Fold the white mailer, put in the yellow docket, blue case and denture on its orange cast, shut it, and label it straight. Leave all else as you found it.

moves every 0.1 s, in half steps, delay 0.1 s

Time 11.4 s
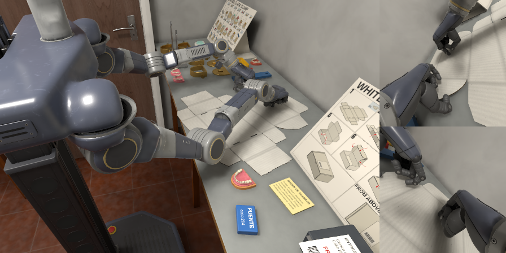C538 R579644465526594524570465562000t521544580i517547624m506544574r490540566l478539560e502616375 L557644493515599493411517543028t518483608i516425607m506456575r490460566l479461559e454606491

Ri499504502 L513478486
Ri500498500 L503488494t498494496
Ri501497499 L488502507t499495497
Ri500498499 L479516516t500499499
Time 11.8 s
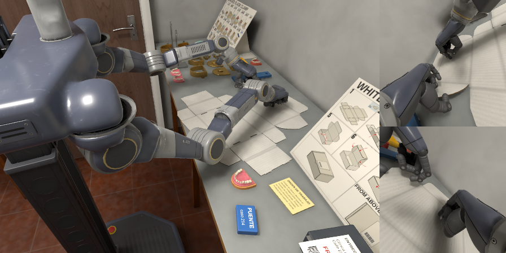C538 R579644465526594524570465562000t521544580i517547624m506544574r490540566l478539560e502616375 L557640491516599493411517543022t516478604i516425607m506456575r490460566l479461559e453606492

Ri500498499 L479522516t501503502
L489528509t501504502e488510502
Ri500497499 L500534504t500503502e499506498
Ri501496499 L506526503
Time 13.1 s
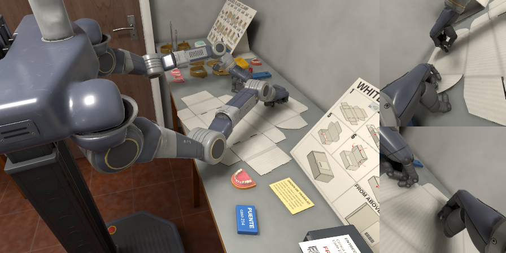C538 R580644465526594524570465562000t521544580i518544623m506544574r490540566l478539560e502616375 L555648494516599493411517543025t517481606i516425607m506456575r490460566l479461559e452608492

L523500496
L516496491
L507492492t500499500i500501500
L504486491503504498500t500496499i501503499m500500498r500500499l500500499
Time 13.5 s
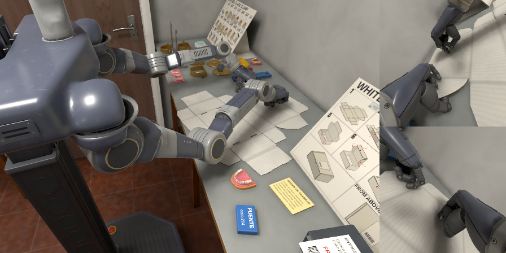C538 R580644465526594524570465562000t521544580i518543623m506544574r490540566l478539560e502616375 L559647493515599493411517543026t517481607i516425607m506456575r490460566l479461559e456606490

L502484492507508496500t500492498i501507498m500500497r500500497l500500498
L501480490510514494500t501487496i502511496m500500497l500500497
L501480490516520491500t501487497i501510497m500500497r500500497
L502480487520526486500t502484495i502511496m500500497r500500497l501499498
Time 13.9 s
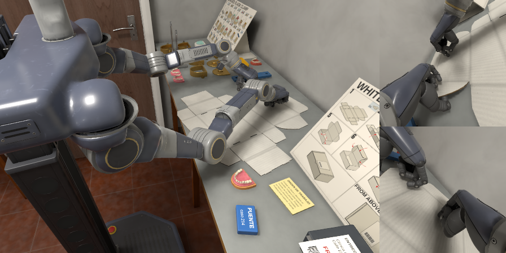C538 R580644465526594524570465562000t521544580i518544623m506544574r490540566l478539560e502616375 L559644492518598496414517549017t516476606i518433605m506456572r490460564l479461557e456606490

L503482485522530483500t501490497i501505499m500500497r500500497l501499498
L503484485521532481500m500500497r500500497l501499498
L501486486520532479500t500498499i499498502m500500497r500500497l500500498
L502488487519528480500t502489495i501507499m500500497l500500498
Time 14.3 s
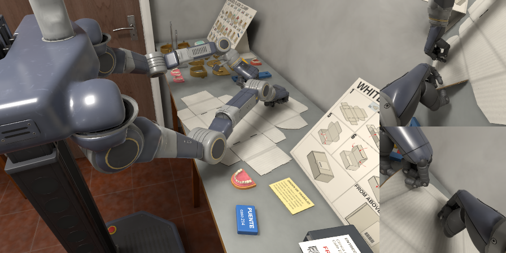C538 R580644465526594524570465562000t521544580i518543623m506544574r490540566l478539560e502616375 L560640489530595507429518569003t518467605i519442603m506456569r490460560l479460555e454607491

L500492488515524482500i501507499m500500497r500499497l500500498e492504502
L499496494510520485500t501488495i501509498m500500497l500499498
L497500499507514492500t500493497i500504499
L498502504502506496500t502486492i502510494m500499499r499499499l500499499
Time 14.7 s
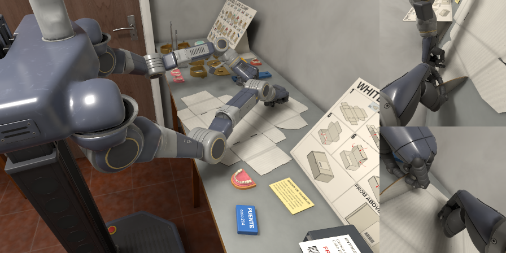C538 R580644465526594524570465562000t521544580i518543623m506544574r490540566l478539560e502616375 L561638487546588510448518583000t518461604i519446604m506456564r490459557l479459552e452608491

L497504506t502486491m500499499
Lt502482489i503515491r500498499
Li503516491
hold
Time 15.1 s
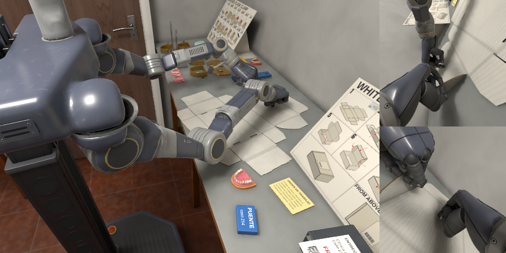C538 R580644465526594524570465562000t521544580i518544623m506544574r490540566l478539560e502616375 L560638488547588510449518584000t519460604i520446604m506455563r490458556l478458551e452609491

Lt502481488i503516490
Lt502481487
L499506503
L496512509
L494518513
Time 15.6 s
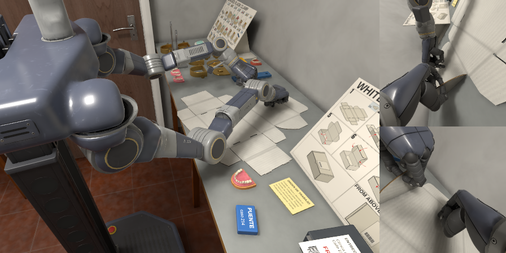C538 R580644465526594524570465562000t521544580i518544623m506544574r490540566l478539560e502616375 L560638489547587510449518584000t518461605i519446605m506455563r490457556l478458551e452609491

L493522516
L492524514
L494522510
hold
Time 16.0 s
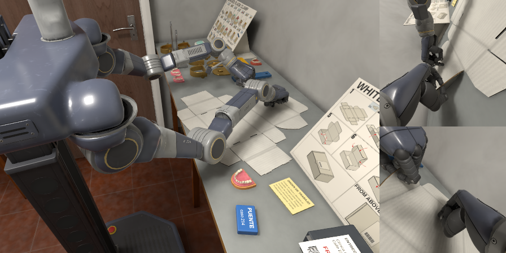C538 R580644465526594524570465562000t521544580i518544623m506544574r490540566l478539560e502616375 L558639491548587510449519584000t519461606i519446605m506455563r490457556l478458551e451609491

hold
R491520492 L499516503
R492486493
R495452496i502489495
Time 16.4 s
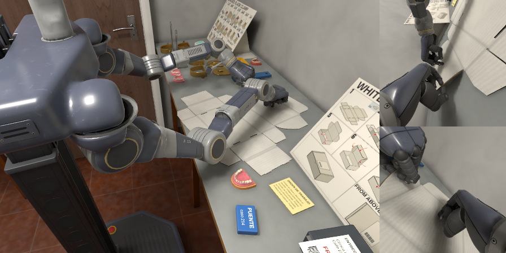C538 R579644464523595521571469563000t521544580i519538620m506544574r490540566l478539560e502616375 L558640492548587509449519584000t519462606i519446604m506455563r490457556l478458551e450610491

R493426495i500501501
R463450480504500495500i498508504 L498512501
R430484466507502492500i499507503
R412500458507502489500i499506503 L500512500
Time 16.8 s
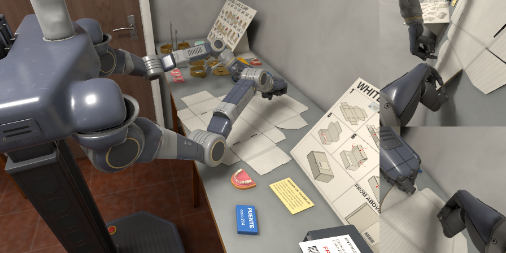C538 R573633462526594523570466562000t521544580i518542622m506544574r490540566l478539560e502618374 L558640492548587509449519584000t519462606i519446604m506455563r490457556l478458551e450610491

R406500457509502488500 Lt501479485i503516492
R406502457510502490500i499503501
R404502458510500490500
R406502457509500488500
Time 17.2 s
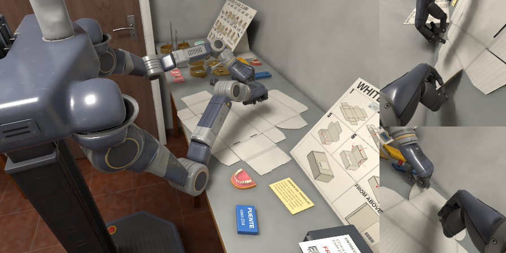C538 R551633452535589530567454558000t521544580i517547624m506544574r490540566l478539560e485638360 L558640492548587509449519584000t519462606i519446604m506455563r490457556l478458551e450610491

R406502457509502488500
R404502458510502490500i500499500
R404502458510502490500
R407504459509502488500i500501500
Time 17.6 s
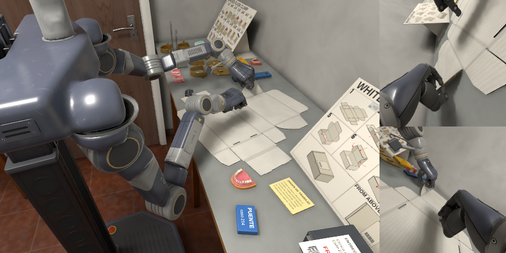C538 R533633444542583536564445553000t521544580i517547624m506544574r490540566l478539560e473645351 L558640492548587509449519584000t519462606i519446604m506455563r490457556l478458551e451610491

R408506460509502488500i500501500
R424526468507500492500
R447550475506500494500
R471560486502500496500i500502501
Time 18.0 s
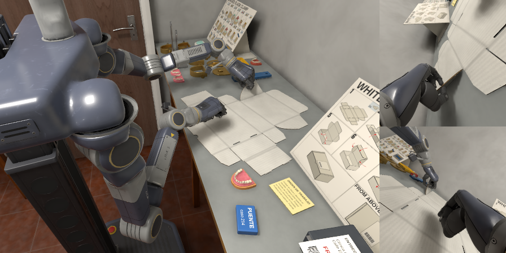C538 R516636436549577540560437549000t521544580i518546624m506544574r490540566l478539560e457649337 L558640492548587509449519584000t519462606i519446604m506455563r490457556l478458551e451610491

R488560495
R497554499
R500546500 L500512500
R502544499i500499500 L494496497509500492500
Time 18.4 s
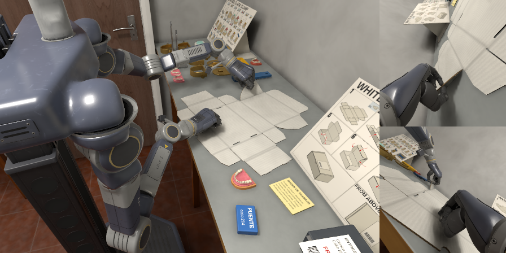C538 R513645435551575542558434548000t521544580i517550625m506544574r490540566l478539560e450649330 L558640492548587509449519584000t519462606i519446604m506455563r490457556l478458551e451609491

Ri500497499 L483474491516500479500
L473458490518500471500
Ri500494498 L469450486519500468500e436538505
Ri501493498 L465450483519500468500e437538499
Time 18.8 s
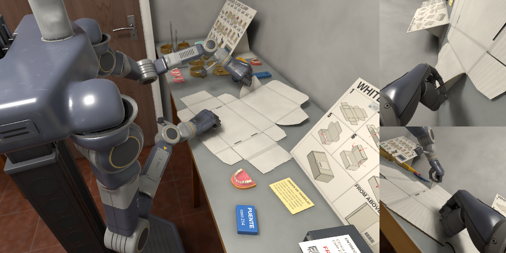C538 R512646435551574543557433547000t521544580i516556627m506544574r490540566l478539560e449649329 L555632490562577518452518586000t518460606i519446606m506455563r490457556l478458551e443615492

Ri501492498 L463454480519500468500e438540489
Ri502489497 L459458477518500467500
L454462476518500467500
Ri502488496 L451468475517500469500
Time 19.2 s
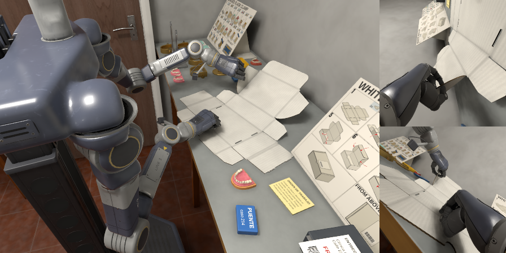C538 R512646435551574543557433547000t521545580i516556627m506544574r490540566l478539560e449649329 L547622486578556528457517588000t518460606i519446606m506455563r490457556l478458551e430624489

Ri502487496 L451474475517500469500t502481484i503517488
Rt499499501i502486496 L451480475517500469500
Ri502485495 L452486477516498472500e451546438
Ri503484495 L455492477513498474500
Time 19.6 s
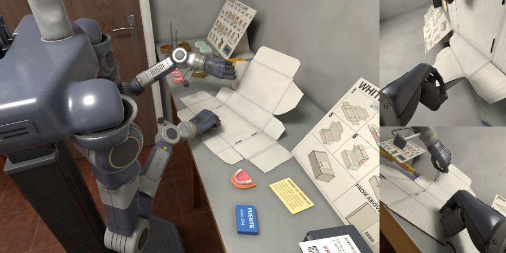C538 R512646435551574543557433547000t521544580i516555627m506544574r490540566l478539560e449649329 L537615480589532533461515591000t518460606i520446607m506455563r490457556l478458551e419635478

Ri503482494 L458494478514500476500
Ri503481493 L471496486509500483500
hold
Rt501500500i501481492 L516504512495498512500
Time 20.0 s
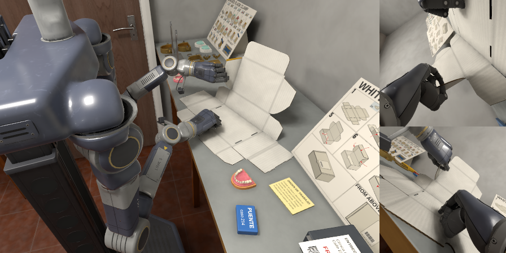C538 R513646435552574543557433547000t520544581i522553626m506544574r490540566l478539560e449649329 L530613476592515535463513592000t518459606i520446606m506455563r490457556l478458551e411643464

Ri496481492 L537508525487498526500t502484488i502515490
Ri497480491 L548512532483500531500t501493495i501507496
L548514532483500531500t500501500i500499500
Ri503478491 L545516527485498530500t500502500i500498500
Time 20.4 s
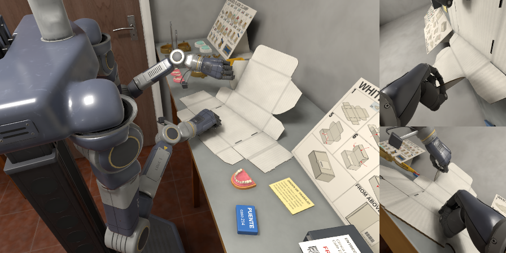C538 R513646436551574544557433547000t521544581i516553626m506544574r490540566l478539560e449649329 L538615481588534533461515591000t518460606i520446607m506455563r490457556l478458551e417637476

L542518522485498527500t500500499i500499500
Ri505478490 L538520518486498524500t500501499i500499500e538458538
Ri505477490 L534520515487498521500t500502499i499497500
Ri506476489 L527518515489500520500t500512501i498488501m500501505r500501502l500501501
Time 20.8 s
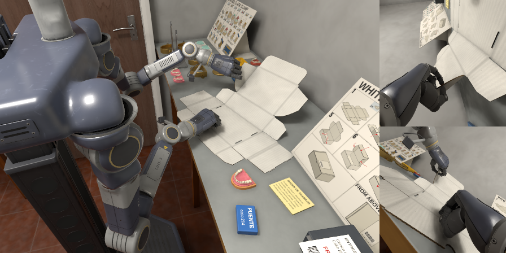C538 R513646436551574543557433547000t521544581i516552626m506544574r490540566l478539560e449649329 L547621486578555528456517588000t517463606i520443607m506455563r490457556l478458551e428625489

L521514516490500519500t500517500i498485501m500501506r500502506l501502505
L498502520492500514500t500517499i498489501m500500506r500501504l500501504
Ri507475488 L471488526496500509500t500512499m500500506r500503504l500501503
Ri507474488 L472498551494494517500t499502500m500501505r500502504l500500502
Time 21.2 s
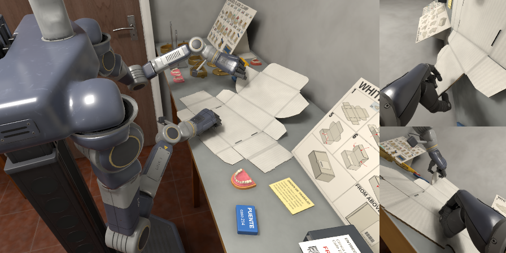C538 R513646436551574544557433547000t521544581i516552626m506544574r490540566l478539560e449649329 L546622491572565524455517588025t517482606i517429608m506456570r490459561l478460555e430621492

L487520579485488530500t500497500
Ri507473487 L501536594481486536500t500496500m500500502l500500502e532442532
L505538596482486538500t500497500r500499502
L503534593484486537500l500500502
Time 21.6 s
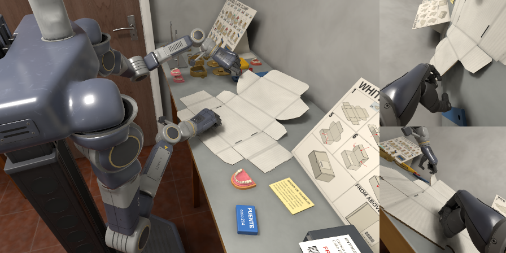C538 R513645436551574544557433547000t521544581i517550625m506544574r490540566l478539560e450649329 L544628507554581521444516582022t517479606i517429608m506456574r490461564l478460557e433613496

Ri507474487 L502532584485486534500
L500526564489488525500l501500501
L499512531496494514500l501501501
hold
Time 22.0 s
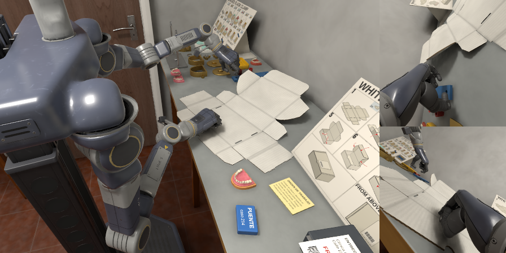C538 R513645436551574544557433547000t521544581i517549625m506544574r490540566l478539560e450649329 L543635523534593516435511575021t517478606i517429608m506456574r490460566l479460559e446600499

Ri508474486
Ri508473486
Lt503499501i499497501
Lt523487504i499484507m499499514r499500502l500500501
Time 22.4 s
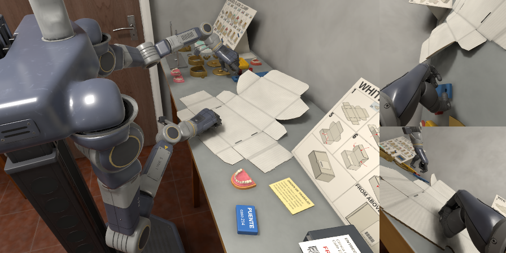C538 R513645436551574544557433547000t521544581i517550625m506544574r490540566l478539560e450649329 L543635523533593516434510575021t517478606i517428608m506456574r490460566l479461560e446599499

Ri508472485 Lt543468497i501456506m497476543r498493531l500501511
Lt545450484i504444496m497424545r494454554l493482538
Lt524441470i510454485m499396509r492410536l483441539
Lt498448468i508478488m501420482r494411501l480421512
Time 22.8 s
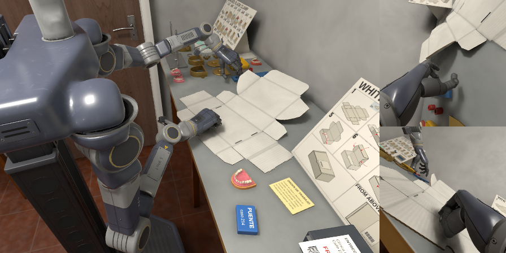C538 R513645436551574544557433547000t521544581i517550625m506544574r490540566l478539560e450649329 L543635523533593517434510575034t567438600i519375612m503405627r485434615l477454590e446599499

Lt487468480i506491492r499448481l487438486
Lt488486491i503493493m501491492r501483488l498476486
Ri508471484 Lt492497501m500497497r500492493l501492492
L499514498499498498500t496499501r500494495l501496496
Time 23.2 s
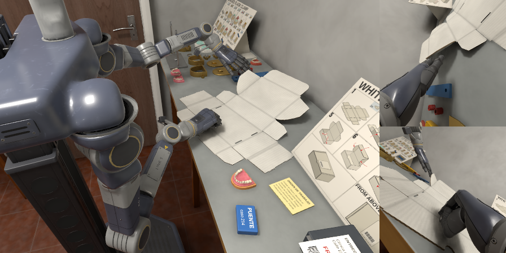C538 R513645436551574544557433547000t521544581i517550625m506544574r490540566l478539560e450649329 L543635523533593517434510575029t558396573i527357597m505347602r483360602l460381588e446599499

L496544493500494496500r500495495
L503562482498494492500l500499499
L522552462497498490500
L535534448498502488500e502532483
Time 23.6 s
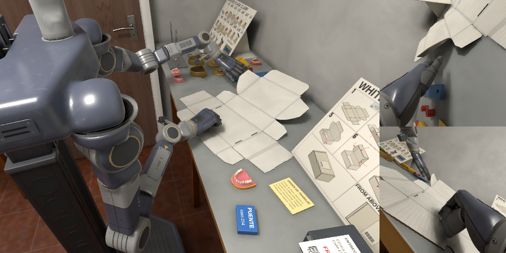C538 R513645436551574543557433547000t521544581i517549625m506544574r490540566l478539560e450649329 L545645519537591516433515572030t555396574i527357597m504346602r483355597l460377585e444608496

Ri509471484 L537520440499506487500e503526485
L531510438498506488500
L526500437494506490500
L517496437491510496500
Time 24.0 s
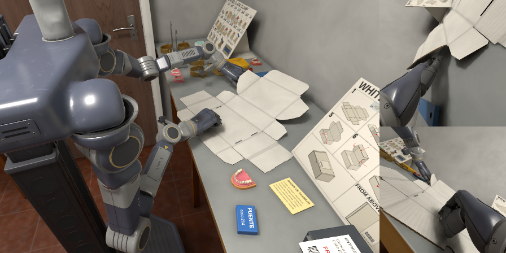C538 R513645436551574544557433547000t521544581i517549625m506544574r490540566l478539560e450649329 L551648508545588513437521574030t555396574i527357597m504347602r483355597l460377585e444612493

L509500439486516508500
Ri509471483 L498506444481518515500
L486510451480518518500
L473508458481516520500
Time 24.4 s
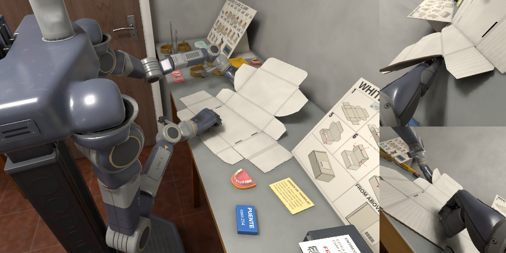C538 R513645436551574544557433547000t521544581i517549625m506544574r490540566l478539560e450649329 L552649495540592498444527578030t555396574i527357597m504346602r483355597l460377585e449612491

L466500464486510520500
L462494469489506518500e486500508
L460488470490506515500e481500511
L459484473493504511500t503501499
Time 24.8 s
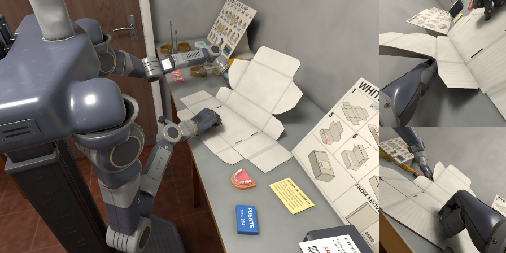C538 R513645436551574544557432547000t521544581i517549625m506544574r490540566l478539560e450649329 L543649486525595484446528579029t552395575i527357597m504346602r483355597l460377585e448612492

Ri508472484 L456486472
L454492469498502501500
L454502469t505501499
Ri508472485 L458510471t506501499
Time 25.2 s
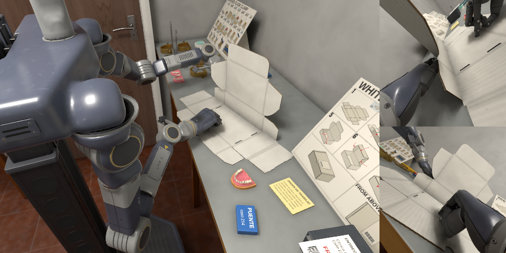C538 R513645436551574544557433547000t521544581i517549625m506544574r490540566l478539560e450649329 L534647481523596482446528579029t550395575i527357597m504346602r483355597l460377585e439617492

L461518472t507501499
Ri508473485 L464524474
L469528478t511503499e467522491
Ri508473485 L477522483
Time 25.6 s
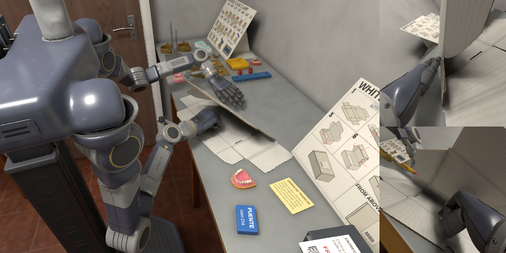C538 R513645436551574544557433547000t521544581i517549625m506544574r490540566l478539560e450649329 L527651476523596482445528579027t548393573i527357597m504346602r483355597l460377585e433623490

L486516487t513505501
Ri508473485 L494512490t516506501
Lt519507502
Lt520508502
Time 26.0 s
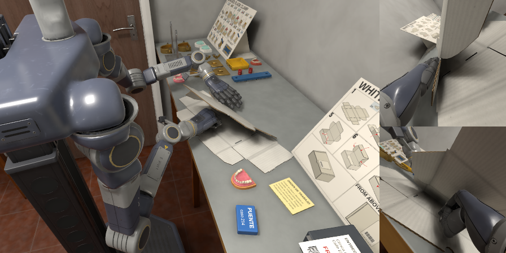C538 R513645436551574544557433547000t521544581i517548625m506544574r490540566l478539560e450649329 L525652475523595480444530578025t544391572i527357597m504346602r483355597l460377585e430624489

Lt522509503
L502502496t523510503
L519490505t524511503
L532480516t524512503
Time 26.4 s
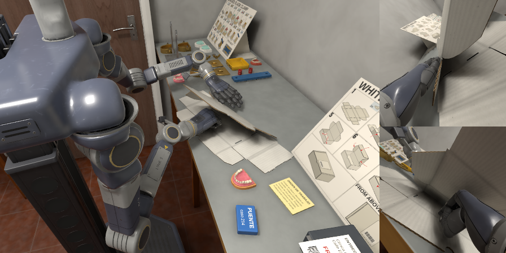C538 R513645436551574544557433547000t521544581i517548625m506544574r490540566l478539560e450649329 L526651476522595480444529578027t549394573i527357597m504346602r483355597l460377585e430624489

L539476524t521512502
L543480526
L545488527t509506500
L542496525
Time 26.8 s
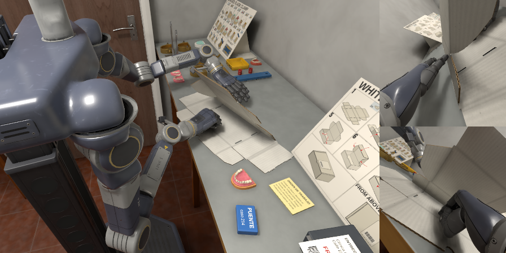C538 R513645436551574544557433547000t521544581i517549625m506544574r490540566l478539560e450649329 L536647482522596481446528579039t572405575i527357597m504346602r483355597l460377585e442616492

L534504520t502501500
L528510516t499499499
L524512514t497498500
L520512511t495497500
